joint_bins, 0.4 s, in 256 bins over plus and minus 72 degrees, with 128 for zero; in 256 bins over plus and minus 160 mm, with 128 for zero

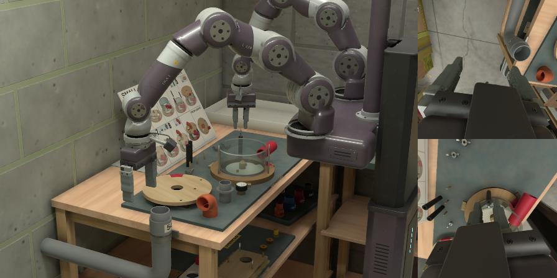R joints -6 27 29 102 -16 21 81, 434 -172 151, 6 -9 -99, -86 -51 -1, 24. L joints 43 44 9 87 0 40 -43, 398 504 179, 0 0 -100, 0 -100 0, 94. Torso joints 803. Base. Camera -494 1801 876, 44 -83 -34, -88 -47 0

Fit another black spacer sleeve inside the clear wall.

122 137 119 114 129 138 106 95 128 128 128 128 128 128 128 255 128 128 128 128
